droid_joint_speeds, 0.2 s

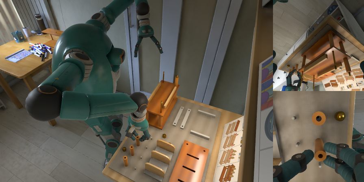R joints 71 110 -82 130 -84 65 60, 278 -407 68, -4 3 -100, -90 44 5, 14, tips 0 -16 146, 12 17 147, -12 15 147. L joints 112 71 -80 133 -72 53 97, 328 34 250, 12 -48 -87, 98 20 3, 126, tips 0 75 145, 12 -74 147, -12 -74 147. Torso joints 483. Base. Camera 323 -867 753, -6 75 -66, 100 4 -5

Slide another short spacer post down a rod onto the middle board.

[0.00, 0.00, 0.00, 0.00, 0.00, 0.00, 0.00, 1.00, 0.000, 0.016, 0.000, 0.000, -0.012, 0.001, 0.000, -0.016, 0.000, 0.00, 0.00, 0.00, 0.00, 0.00, 0.00, 0.00, 0.00, 0.000, 0.000, 0.000, 0.000, 0.000, 0.000, 0.000, 0.000, 0.000, 0.000, 0.000, 0.000, 0.00]
